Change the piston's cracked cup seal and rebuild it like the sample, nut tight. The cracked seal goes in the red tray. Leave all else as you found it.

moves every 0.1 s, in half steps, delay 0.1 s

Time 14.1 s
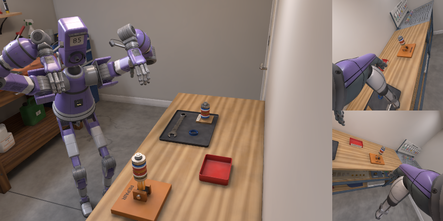C527 R377607535500600500551500414096t515488623i521606624m504606625r487607622e301596538 L464609552500600500449500586096t515512623i521394624m504394625r487393622e471602632

hold
R500496500 L500494500
R498484501e512500490 L498482501e501504483
R499468503e520492487 L499466503e501502476
R500456500e518480491 L500456500e497488476
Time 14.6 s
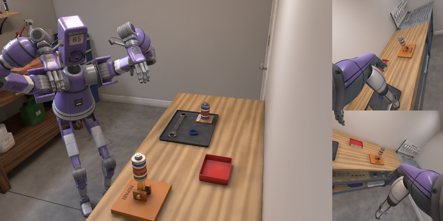C527 R377605535500600500551500414096t515488623i521606624m504606625r487607622e302596537 L463605552500600500449500586096t515512623i521394624m504394625r487393622e471603630

R498446501e518470495 L500448500499500498500e492478476
R499444503497500499500e516464499 L498444501e489472479
R500456500e509468499 L498456501e491472486
R500460500500500500500e506466501 L500458500e493470488
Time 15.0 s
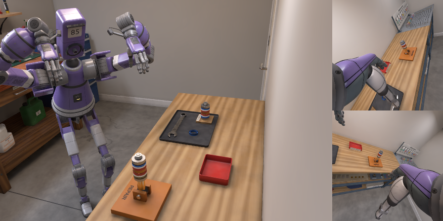C527 R377593535501600499551498414096t515488623i521606624m504606625r487607622e306590536 L463594552500600499449501586096t515512623i521394624m504394625r487393622e470598625

R500456500e506464501 L500456500e491468489
R500456500e505462504 L500456500e491468489
R500462500e502464503 L500462500e493470493
R500462500e502464503 L500462500e492470491
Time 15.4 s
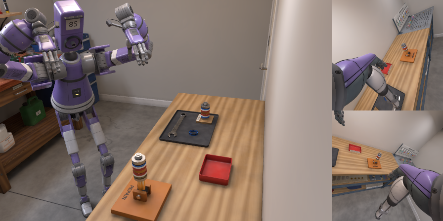C527 R377584535501600499551499414096t515488623i521606624m504606625r487607622e307582536 L463585552500600499449501586096t515512623i521394624m504394625r487393622e468591623

R502464499e502466503 L501464497e489472490
R502476496e501474502 L502478496501500502500e491484489
R502494496501500502500 L502496496e494500490
Re502498499 L501502497e496506490
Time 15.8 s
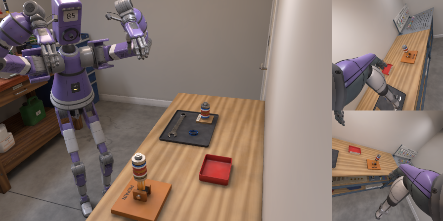C527 R377578535501600499552499414096t515488623i521606624m504606625r487607622e308576537 L463578552500600499449500586096t515512623i521394624m504394625r487393622e466586621

L502506499502500499500
hold
hold
hold
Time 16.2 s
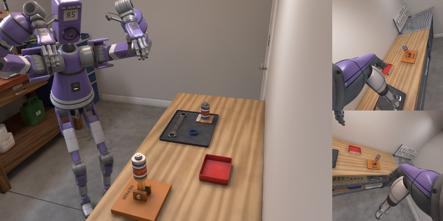C527 R377578535500600500551500414096t515488623i521606624m504606625r487607622e308576537 L464579552500600500449500586096t515512623i521394624m504394625r487393622e465587619

B505500505
B516501515
B530501527
B543502538
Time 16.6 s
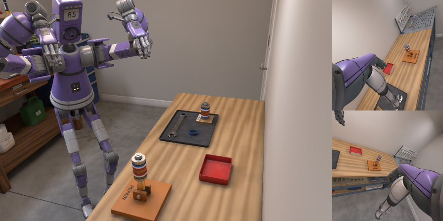C527 R382578533500600499554499416096t515488623i521606624m504606625r487607622e312576533 L468579552500600500446501584096t515512623i521394624m504394625r487393622e467587619

B552503547
B558505553
B562505557
R504500500 B561505556
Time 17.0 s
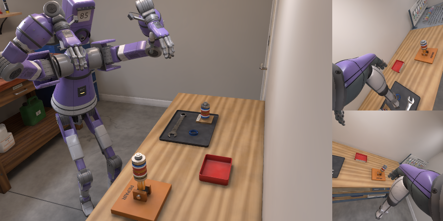C527 R413578519500600499566499425096t515488623i521606624m504606625r487607622e340576512 L495579551500600500434500575096t515512623i521394624m504394625r487393622e483587618

B557504553
B551503547
B542503539
B532502529
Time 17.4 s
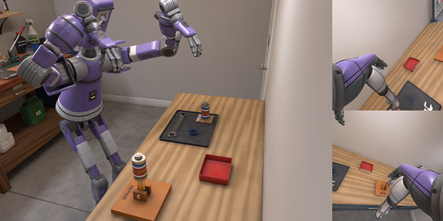C527 R447578510500600500576500436096t515488623i521606624m504606625r487607622e377576492 L523579555500600500424500565096t515512623i521394624m504394625r487393622e501587619

B518501517
hold
hold
hold
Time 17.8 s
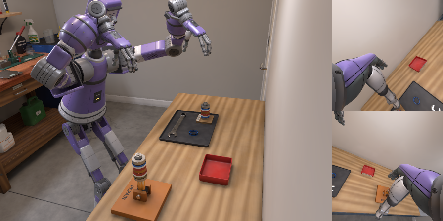C527 R458578509500600500579500439096t515488623i521606624m504606625r487607622e392576486 L532580557500600500421500561096t515512623i521394624m504394625r487393622e507587621

hold
hold
hold
hold
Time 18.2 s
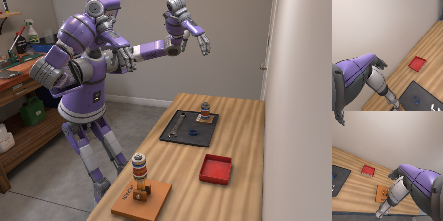C527 R456578509500600500579500439096t515488623i521606624m504606625r487607622e391576486 L531579557500600500421500561096t515512623i521394624m504394625r487393622e507587621

hold
hold
hold
hold
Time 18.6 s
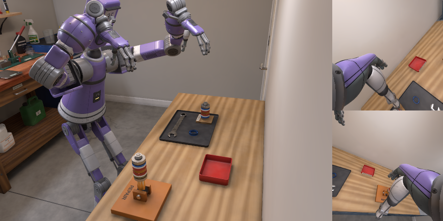C527 R456578510500600499579499439096t515488623i521606624m504606625r487607622e391576486 L530579557500600500421500561096t515512623i521394624m504394625r487393622e507587621

Li499500500m500513500r500505501
Li497500500m500539491r500528499
Li495500500m501556468r501559478
Li495500500m502544454r502557452
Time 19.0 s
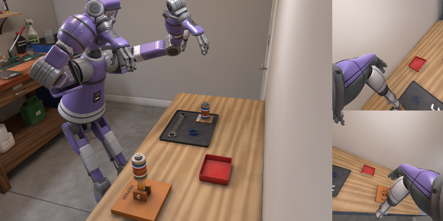C527 R456578510500600499579499439096t515488623i521606624m504606625r487607622e391576486 L530579557500600500421500561088t515512623i519394624m504424620r487414622e507587621

Lm502520462r504531449
hold
Lm500501494r500501492
Lr500500497
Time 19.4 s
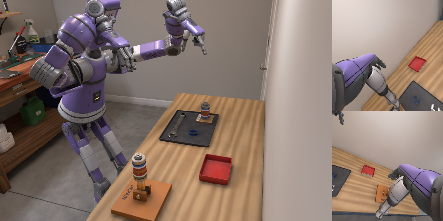C527 R456578509500600499579499439096t515488623i521606624m504606625r487607622e391576486 L530579557500600500421500561072t515512623i515395624m506456576r490460569e507587621

hold
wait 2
R515520509500498500500t500505501i500495501m500494500r500495500e496496500
R533544519500496500500t500511501i500489501m500489500r500489500e496496500
R549562528500494500500t500511501i500487501m500488500r500488500e499492503
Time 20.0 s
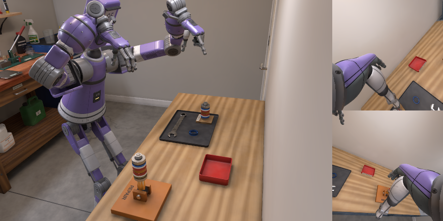C527 R457580510500600499580500439096t515489623i521604625m504605625r487605622e391575486 L530579557500600500421500561072t515512623i515395624m506457575r490460566e507587621

R559576534500492500500t500512500i500488500m500488500r500488500e514500503
R563580536500490500500t500506501i500498500m500498500r500494500e533514503
R566586537502490499500t501522500i500490500m500494500r500495500e547528503
R563582536501492497500t500503500i500498500m500496500e547532503
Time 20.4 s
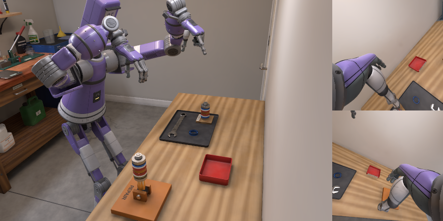C527 R469595517499600499583500444071t515504625i521589626m504591625r488590622e394575487 L530579557500600500421500561072t515512623i515395624m506457575r490460566e507587621

R564586538499490498500t500514499i500492500m500494500
R564586538500490500500t499492499i500502500m500499500
R564584538502492499500
R563580536501492497500
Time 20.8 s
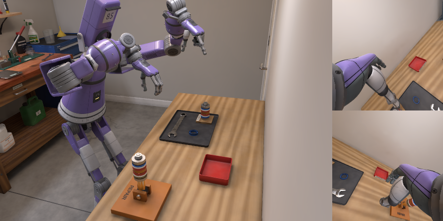C527 R481611524500600499586500449054t515516625i521583626m504586625r488588622e406583489 L530579557500600500421500561072t515512623i515395624m506457575r490460566e507587621

R563582536499490498500e556550521
R564584538499490498500e556554526
R564584538502492499500
R563584536502492499500
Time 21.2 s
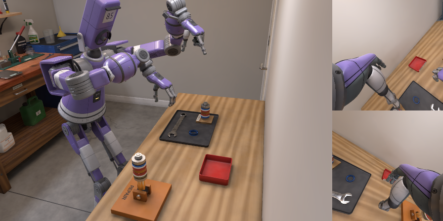C527 R497631534500600499590499456065t514507624i521587626m504587625r488588622e418593494 L530579557500600500421500561072t515512623i515395624m506457575r490460566e507587621

R565584535499490498500
R563582536499490498500
R563584536499492498500
R565584535501492497500
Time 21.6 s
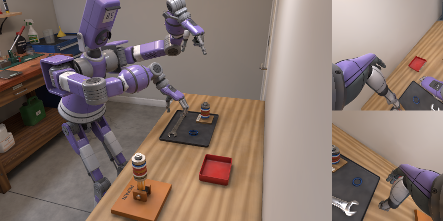C527 R510650542500600500593500462065t514506624i521587626m504587625r488588622e429603502 L530579557500600500421500561072t515512623i515395624m506457575r490460566e507587621

R565582535501492497500
R563580536499492498500
R559578534499492498500
R549564526501492497500
